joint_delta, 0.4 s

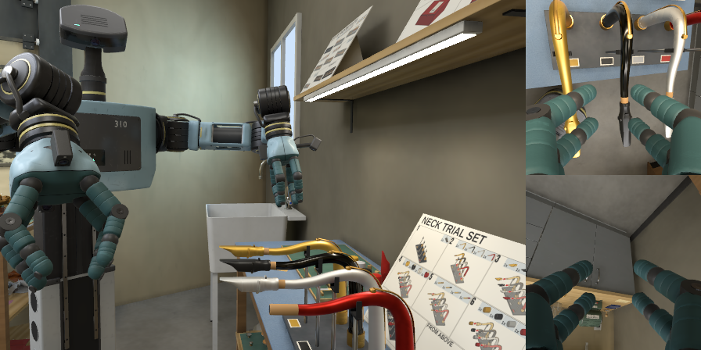R joints 76 41 -61 72 53 -76 -55, 697 -307 311, 57 -9 -82, 15 99 0, 37, tips 18 -27 131, 19 27 131, -19 27 131, -19 -26 131. L joints 85 49 -72 99 -100 91 7, 547 204 316, 27 -6 -96, 72 -65 24, 31, tips 19 24 131, 19 -24 131, -19 -23 131, -19 23 131. Torso joints 824. Base. Camera 1090 -454 427, -68 73 -7, 73 69 1

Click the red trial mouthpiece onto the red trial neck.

R501499499500499499501499t499501500i500499500m500500500r500500500 L499503500500500498498501t500500499i500500500m500500500r500500500 B500502506
